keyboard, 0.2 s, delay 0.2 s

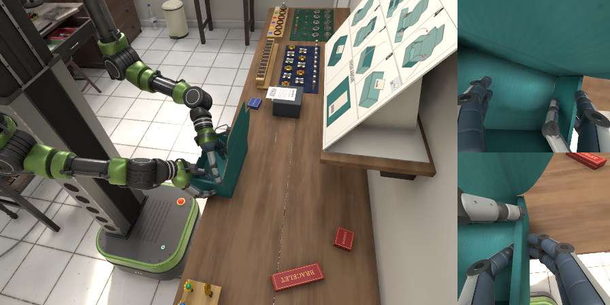R -129 750 481, 68 71 -18, -26 0 -97, 6, tips 0 -26 145, 12 -2 145, -12 -3 145. L -88 724 563, 31 89 -33, -12 -31 -94, 126, tips 0 76 145, 12 -74 147, -12 -74 147. Base. Camera 1581, -7 76 65, 100 9 0

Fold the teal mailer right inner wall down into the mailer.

R> x6 thumb 0 -1 1 index 0 1 0 middle 0 2 1 L> r1 x7 thumb 0 13 -4
